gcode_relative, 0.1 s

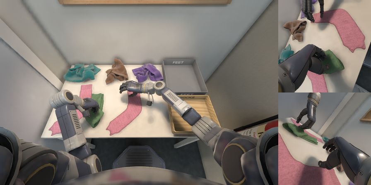R 494 89 865, 12 56 -82, 17 80 57, 50, tips 15 14 125, 21 79 126, 4 79 125, -13 80 122, -27 82 110. L 352 280 864, -25 17 -95, -78 55 31, 20, tips 15 -29 124, 21 -64 125, 4 -65 125, -13 -65 121, -27 -67 110. Base. Head 0 58. Camera 102 0 1509, 53 0 -85, 0 -100 0

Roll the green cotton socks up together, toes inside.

T1 G91 G1 X0.0 Y0.0 Z0.0 A0.0 B0.0 C0.0 S50.1
T2 G91 G1 X2.6 Y0.5 Z5.7 A-0.3 B-0.7 C1.2 S33.3
T2 M100 (thumb) 0.0 3.6 0.0
T2 M100 (index) 0.0 -3.5 0.0
T2 M100 (middle) 0.0 -3.5 0.0
T2 M100 (ring) 0.0 -3.5 0.0
T2 M100 (little) 0.0 -3.4 0.0
